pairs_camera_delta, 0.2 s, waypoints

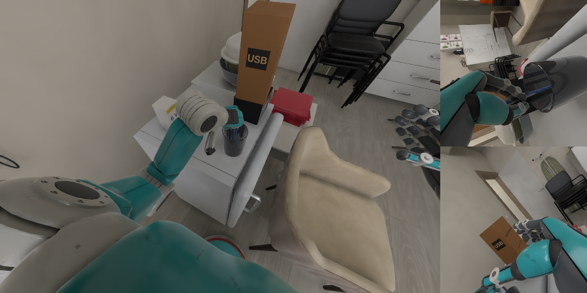R 216 -16 164, -76 -60 23, 64 -67 36, 63, tips 10 -8 81, 14 69 82, 3 70 83, -8 70 80, -19 69 68. L 26 -59 404, -11 0 99, -98 15 -11, 1, tips 10 -24 82, 15 -33 82, 3 -36 84, -6 -27 40, -14 -27 36. Camera 427, 0 -58 -81

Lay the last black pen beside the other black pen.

R: position x=+0 y=+0 z=+0 | L: position x=+0 y=-19 z=-26 rotation rx=+0.3 ry=+0.0 rz=+0.5 grip=-1 thumb thumb_x=-2 thumb_y=-6 thumb_z=-2 index index_x=+0 index_y=+0 index_z=-1 middle middle_x=+0 middle_y=+6 middle_z=-3 ring ring_x=+0 ring_y=+0 ring_z=+0 little little_x=+0 little_y=+0 little_z=+0
